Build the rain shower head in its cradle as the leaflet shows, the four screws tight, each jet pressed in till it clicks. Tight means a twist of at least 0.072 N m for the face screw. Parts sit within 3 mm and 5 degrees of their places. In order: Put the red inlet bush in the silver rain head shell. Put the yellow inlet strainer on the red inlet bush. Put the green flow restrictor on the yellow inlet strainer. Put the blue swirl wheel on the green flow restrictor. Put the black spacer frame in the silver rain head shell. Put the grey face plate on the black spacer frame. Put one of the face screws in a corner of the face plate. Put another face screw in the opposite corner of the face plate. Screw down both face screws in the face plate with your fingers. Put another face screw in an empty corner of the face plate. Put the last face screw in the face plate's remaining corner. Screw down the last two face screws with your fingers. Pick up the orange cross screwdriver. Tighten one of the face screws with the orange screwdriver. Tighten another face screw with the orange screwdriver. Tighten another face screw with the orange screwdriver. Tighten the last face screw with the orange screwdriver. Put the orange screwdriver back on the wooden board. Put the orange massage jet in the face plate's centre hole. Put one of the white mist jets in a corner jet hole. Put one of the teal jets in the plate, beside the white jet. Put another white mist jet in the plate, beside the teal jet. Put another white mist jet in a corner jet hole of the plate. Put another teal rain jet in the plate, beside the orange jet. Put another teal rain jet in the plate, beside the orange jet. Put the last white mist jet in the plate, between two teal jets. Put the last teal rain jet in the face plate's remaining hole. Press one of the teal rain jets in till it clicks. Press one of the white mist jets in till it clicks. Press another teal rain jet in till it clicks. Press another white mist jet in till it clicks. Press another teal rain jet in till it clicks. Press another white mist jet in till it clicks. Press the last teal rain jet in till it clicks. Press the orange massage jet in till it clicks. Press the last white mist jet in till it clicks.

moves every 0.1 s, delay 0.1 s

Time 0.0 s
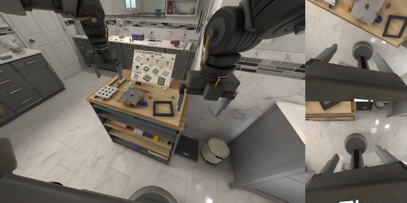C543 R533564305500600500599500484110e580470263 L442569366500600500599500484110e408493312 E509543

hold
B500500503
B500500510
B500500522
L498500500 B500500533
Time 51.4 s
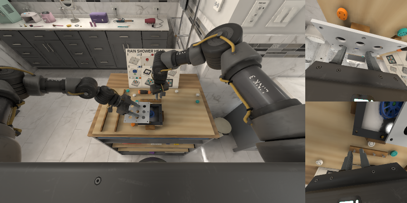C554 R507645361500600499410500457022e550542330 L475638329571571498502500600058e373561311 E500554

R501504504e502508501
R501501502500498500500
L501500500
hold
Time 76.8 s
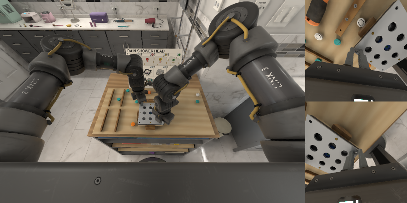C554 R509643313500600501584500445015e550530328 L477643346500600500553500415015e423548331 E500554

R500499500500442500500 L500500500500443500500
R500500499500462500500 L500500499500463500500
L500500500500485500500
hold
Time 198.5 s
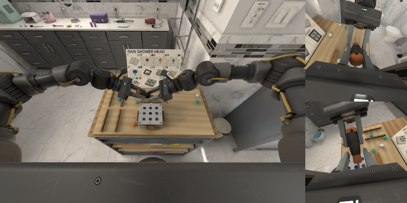C554 R490610336416555501501500600034e607555319 L486606336587550499499500400033e370565308 E500554

R500500499500500500470
hold
R500499500
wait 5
L500500499501500500523
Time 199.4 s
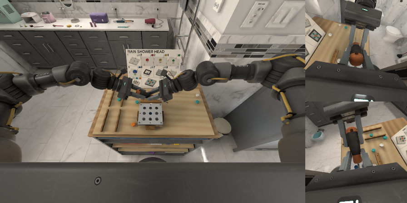C554 R490610336416555501501500600029e607555319 L486606336587550499499500400033e370565308 E500554

hold
hold
hold
L499499500
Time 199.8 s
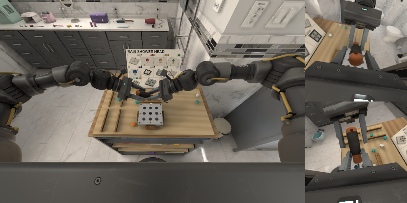C554 R490610336416555501501500600029e607555320 L486606336587550499499500400056e370566307 E500554

L497498500
L490494500
L479488500
L469482500
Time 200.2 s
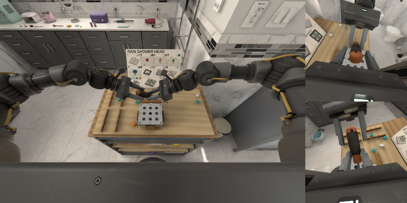C554 R490610336416555501501500600029e607555319 L483604336587550499499500400056e369565306 E500554

L465479499
L472483499
L486491500
hold
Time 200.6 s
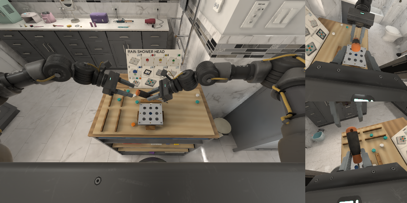C554 R490610336416555501501500600029e607555320 L471597336587550500499501400056e361560299 E500554

L501500501
hold
R499501501 L500501499499500501486
R498510510500501497500 L499507497499498504500
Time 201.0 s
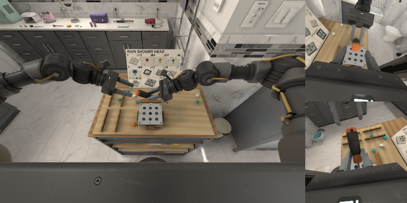C554 R490610336416555501501500600029e607555319 L471597336587550499499500400056e359559298 E500554

R498520522500501494500 L499514495498496508500
R497530534499500491500 L498525492497493514500
R496537541500500489500 L497533489496491519500e511491513
R496540544500501487500 L496542484495489524500e518488520
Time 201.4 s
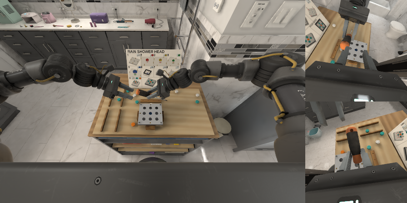C554 R489619347422562500501501600029e601556323 L470605334578562503506497400042e361559300 E500554

R496539543500501487500 L494548481494488527500
R497539544500501487500e451501513 L494551479494487530500
R497539544500501487500 L493550479494486531500
R497538544501501487500 L493549480493486530500
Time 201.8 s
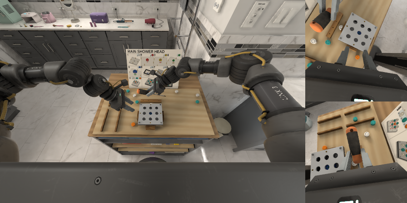C554 R487636364434575500502501600029e583558329 L468625326548587508525495403042e372555311 E500554

R497539542500501488500 L492548480493487528500
R497538538500501489500 L493542482493488525500e568497531
R497535531501501491500 L494536484494490520500
R498527519501500494500 L496526488495493514500e545497513
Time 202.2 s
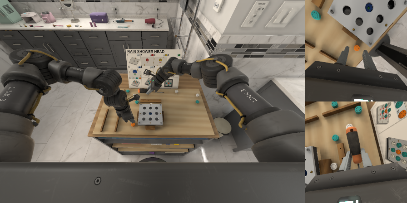C554 R486651380447585500502501600029e558563330 L465642318512599505543499410042e398554325 E500554

R499518509501500497500 L498518490496495509500e531495508
R500510501 L499509495498497505500e518492505
R500505499 L500504498
hold
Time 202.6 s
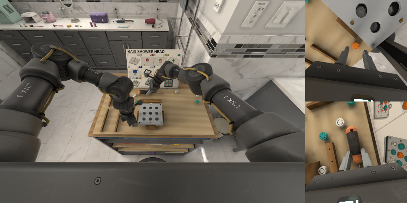C554 R486658384450587501502500600029e544571327 L464649315500600501549501413042e412553330 E500554

hold
hold
R500499500500500500521 L500509501
L501519502
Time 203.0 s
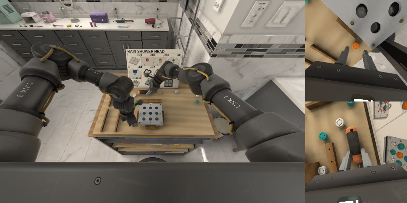C554 R486658384450587501502500600029e544571327 L464650315500600500549500413042e413553329 E500554

R501500500 L501523502
L501518501
L500511500
L500504500500500500500
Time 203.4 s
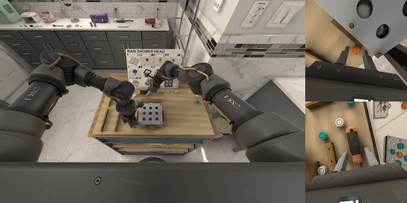C554 R486658384450587501502500600050e544571327 L465658316500600500549500413042e413559329 E500554

hold
hold
hold
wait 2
L500500499500500500478
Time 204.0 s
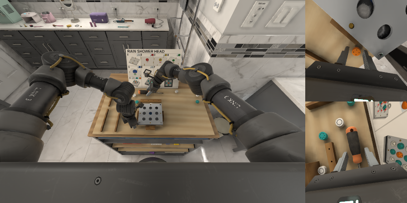C554 R486658384450587501502500600050e544571327 L465658316500600500549500413042e413560329 E500554

hold
hold
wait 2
L500499500500500500494
hold
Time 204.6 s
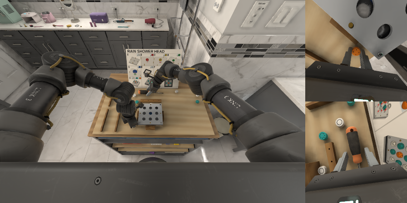C554 R486658384450587501502500600050e544571327 L465658316500600500549500413025e413560329 E500554

hold
hold
L501488500
L502475501
L505462503500499500500
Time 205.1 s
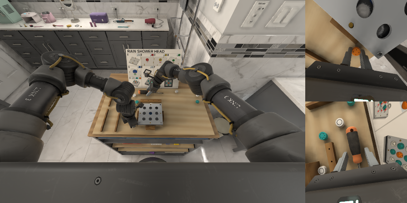C554 R486658384450587501502500600050e544571327 L465657316500600500549500413025e413559329 E500554

L509457504500498500500e505461502
L517460507500495500500e513465502
L526469511499493500500e521473502
L537482516499491500500e532487503
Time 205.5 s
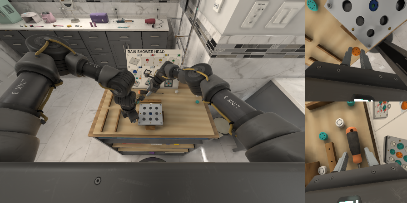C554 R486658384450587501503500600050e544571327 L468641318500600501552500415025e415546330 E500554

L544492520500489500500
L545500521500488500500
L542503519500489500500
L529509513500492500500
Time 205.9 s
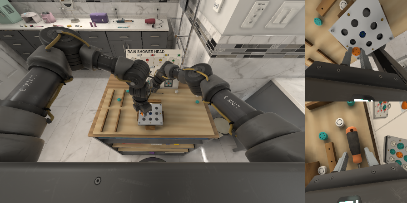C554 R486659384450587501503500600050e544571327 L485637325500600499564500423025e430543331 E500554

L515515507
L505512502
hold
L500500500501499500500
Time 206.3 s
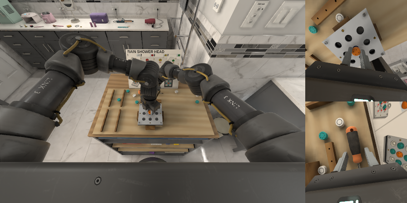C554 R486659384450587501502500600050e544571327 L493641329500600499569499428025e438547331 E500554

L500500500
L500500500500500500500
L499501500
L499502500
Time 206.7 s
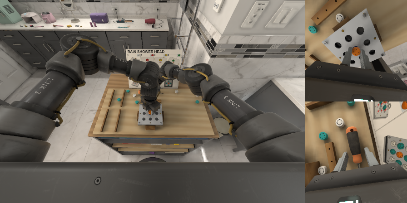C554 R486658384450587501502500600050e544571327 L493641329500600500570500429025e438548331 E500554

L499503500
L500502500
L500503500
L500504500
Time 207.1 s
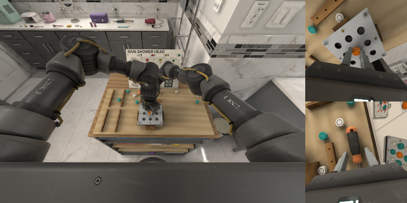C554 R486659384450587501502500600050e544571327 L493642329500600499570500428025e438548331 E500554

L500504500
hold
hold
hold
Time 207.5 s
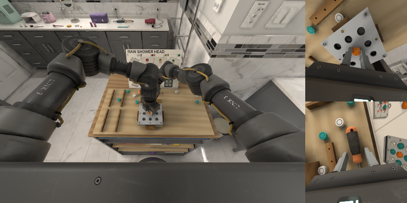C554 R486659384450587501502500600050e544571327 L493644329500600499570500428025e438549331 E500554

L500500499500500500510
hold
L500500500
hold
hold
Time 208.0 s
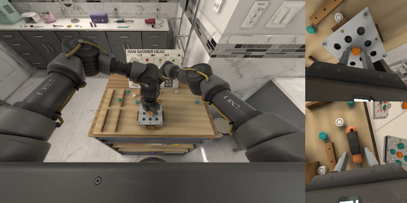C554 R486659384450587501502500600050e544571327 L493644329500600499570500428035e438549331 E500554

hold
R500485498500498499492 L494489500
R501472495500495498500 L485479500
R503472490502486496500 L468480500e466482500
R503483482502477493500 L454489499e456487498
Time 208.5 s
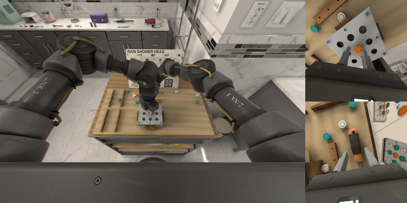C554 R486653384451587500499500600045e546566328 L490639329500600500570500428035e434546331 E500554

R504492477504469490500 L445494500e446491496
R505496474505464488500e477482497 L443495501e445493493
R507499472505461488500e475487495 L444496501500500500500e446494490
R508499471506461489500e478489495 L445495500e447494484
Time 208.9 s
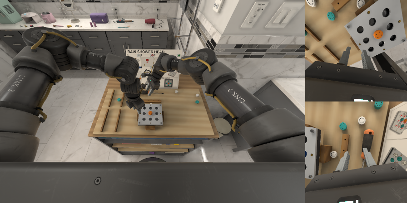C554 R488649375465593488460497592042e541557329 L470636329500600500570499428035e415542329 E500554

R509497473509460490500e488486497 L446494500e447494482
R508497473511460492500e499486501 L448495500e452495479
R507497475511461493500e505483502 L457496500
R506498477511463494500e508486502 L469497500
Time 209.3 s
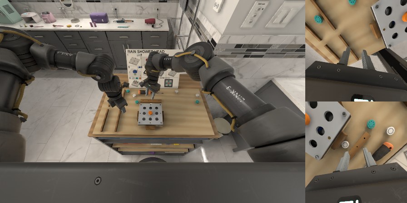C554 R491648364487598486417497556042e537552328 L447634330500600500570500428035e393540323 E500554

R506498481510467495500e507488501 L484499500
R505499485508473497500e506488501
R503505490505482498500e502498500
R502512493503489498500e501509502
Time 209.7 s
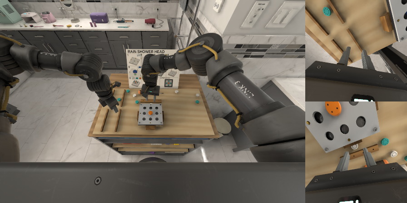C554 R493647356498600497401499511042e540546329 L439633330500600500570500428035e385539319 E500554

R500511496
hold
hold
hold
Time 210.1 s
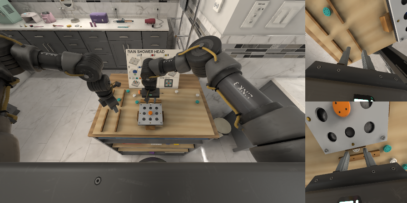C554 R493650354500600500400500501042e540549329 L439633330500600500570500428035e385539318 E500554

hold
hold
R501510500
R501519501
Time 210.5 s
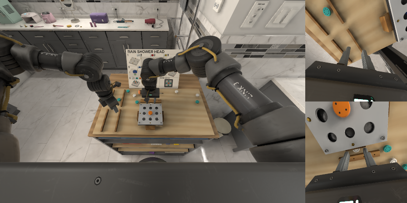C554 R493650354500600500400500501042e540549329 L439633330500600500570500428035e385539319 E500554

R501522500
R500518501
R500511500e501513499
Re502508500 L500499500
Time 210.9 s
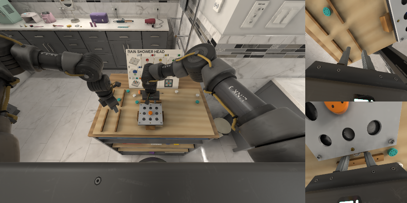C554 R494658354500600499400500501042e538555328 L439633330500600500570500428035e385539319 E500554

hold
hold
hold
R500500500500500500478
hold
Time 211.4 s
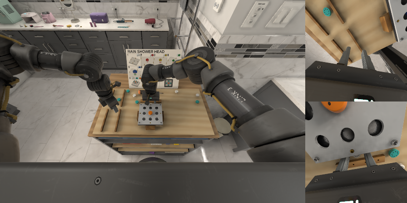C554 R494659355500600500400500502042e539556328 L439633330500600500570500428035e385539319 E500554

hold
hold
hold
hold
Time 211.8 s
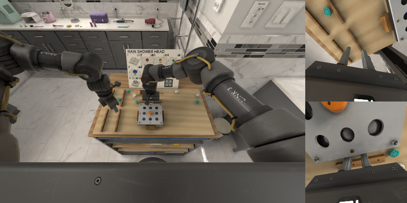C554 R494659355500600500400500501024e539557328 L439633330500600500570500428035e385539319 E500554

R500500500500500500494
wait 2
R501495500 L500500500500500500507
R501488500
R500477500
R500468498 L502501501
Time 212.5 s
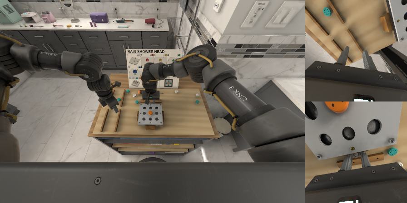C554 R494656355500600500400500502024e539555328 L439633330500600500570500428042e385539318 E500554

R501459495500503500500 L508505509
R503457490500506500500 L516510518
R506468481500512500500 L526515527
R508484474499516500500e519487502 L531518533
